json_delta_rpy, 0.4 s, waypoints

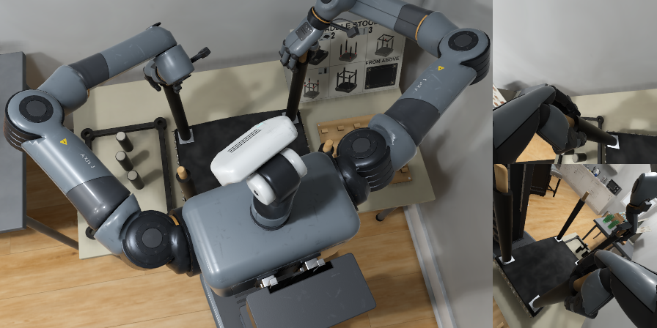R 486 -291 463, 1 -11 -99, -12 99 -11, 30, tips 16 24 123, 26 71 125, 6 69 125, -14 64 121. L 554 70 463, -9 -5 -99, -90 -41 10, 30, tips 17 -23 123, 25 -68 125, 6 -70 125, -14 -63 121. Base. Camera -111 105 1550, 32 -12 -94, -36 -93 0

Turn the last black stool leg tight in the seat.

{"right": {"position": {"x": -2.8, "y": -0.2, "z": 0.7}, "rotation": {"roll": -0.1, "pitch": 0.0, "yaw": -47.2}, "grip": 0.16, "thumb": {"thumb_x": 7.0, "thumb_y": 22.0, "thumb_z": -6.0}, "index": {"index_x": -1.0, "index_y": -15.5, "index_z": -4.1}, "middle": {"middle_x": 0.0, "middle_y": -7.1, "middle_z": -2.3}, "ring": {"ring_x": -0.5, "ring_y": 0.8, "ring_z": 0.1}}, "left": {"position": {"x": -3.8, "y": 1.3, "z": 0.7}, "rotation": {"roll": 0.5, "pitch": -0.2, "yaw": -47.2}, "grip": 0.16, "thumb": {"thumb_x": 0.8, "thumb_y": -21.1, "thumb_z": -5.9}, "index": {"index_x": -1.0, "index_y": 14.5, "index_z": -4.9}, "middle": {"middle_x": 0.0, "middle_y": 7.6, "middle_z": -2.1}, "ring": {"ring_x": 0.3, "ring_y": 0.3, "ring_z": 0.0}}, "base": {"forward": -0.2, "left": 0.0, "turn_left": 0.0}}
